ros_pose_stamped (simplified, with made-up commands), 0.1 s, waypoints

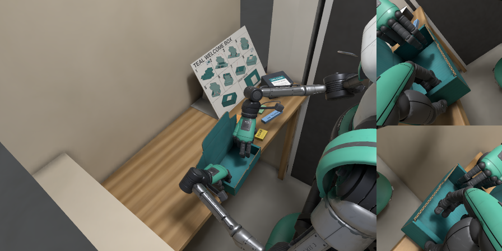R 380 -61 68, -1 -8 -100, -13 99 -8, 48, tips 16 18 124, 23 80 125, 6 83 124, -10 40 64, -21 39 58. L 399 126 32, -4 -11 -99, 11 99 -11, 4, tips 16 -45 123, 23 -65 125, 6 -64 124, -10 -43 56, -22 -41 51. Base. Camera 108 590 910, 47 -54 -70, -82 -55 -13
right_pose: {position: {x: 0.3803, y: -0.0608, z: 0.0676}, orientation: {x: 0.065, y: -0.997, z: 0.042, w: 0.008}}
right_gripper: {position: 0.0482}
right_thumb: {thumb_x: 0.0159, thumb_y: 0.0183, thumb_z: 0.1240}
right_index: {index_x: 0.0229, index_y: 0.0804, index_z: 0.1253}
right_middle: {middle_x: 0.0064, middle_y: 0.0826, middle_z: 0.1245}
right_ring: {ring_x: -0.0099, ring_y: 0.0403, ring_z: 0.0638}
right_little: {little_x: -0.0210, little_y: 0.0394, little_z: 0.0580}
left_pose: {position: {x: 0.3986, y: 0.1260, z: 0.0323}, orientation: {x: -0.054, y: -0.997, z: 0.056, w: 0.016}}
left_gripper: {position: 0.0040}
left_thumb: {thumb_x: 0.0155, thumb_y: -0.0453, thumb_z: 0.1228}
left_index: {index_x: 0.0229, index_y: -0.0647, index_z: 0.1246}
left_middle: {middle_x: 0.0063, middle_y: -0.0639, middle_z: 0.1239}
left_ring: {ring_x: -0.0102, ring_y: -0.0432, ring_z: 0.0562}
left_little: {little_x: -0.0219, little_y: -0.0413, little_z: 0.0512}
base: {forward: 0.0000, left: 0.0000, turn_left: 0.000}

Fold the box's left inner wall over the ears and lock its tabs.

right_pose: {position: {x: 0.3760, y: -0.0653, z: 0.0982}, orientation: {x: 0.038, y: -0.998, z: 0.040, w: 0.007}}
right_gripper: {position: 0.0623}
right_thumb: {thumb_x: 0.0149, thumb_y: 0.0063, thumb_z: 0.1240}
right_index: {index_x: 0.0235, index_y: 0.0859, index_z: 0.1252}
right_middle: {middle_x: 0.0063, middle_y: 0.0851, middle_z: 0.1254}
right_ring: {ring_x: -0.0099, ring_y: 0.0403, ring_z: 0.0661}
right_little: {little_x: -0.0214, little_y: 0.0388, little_z: 0.0602}
left_pose: {position: {x: 0.3976, y: 0.1260, z: 0.0350}, orientation: {x: -0.053, y: -0.997, z: 0.053, w: 0.024}}
left_gripper: {position: 0.0000}
left_thumb: {thumb_x: 0.0183, thumb_y: -0.0688, thumb_z: 0.1109}
left_index: {index_x: 0.0219, index_y: -0.0536, index_z: 0.1208}
left_middle: {middle_x: 0.0059, middle_y: -0.0560, middle_z: 0.1209}
left_ring: {ring_x: -0.0102, ring_y: -0.0431, ring_z: 0.0559}
left_little: {little_x: -0.0210, little_y: -0.0404, little_z: 0.0518}
base: {forward: -0.0002, left: 0.0000, turn_left: 0.001}
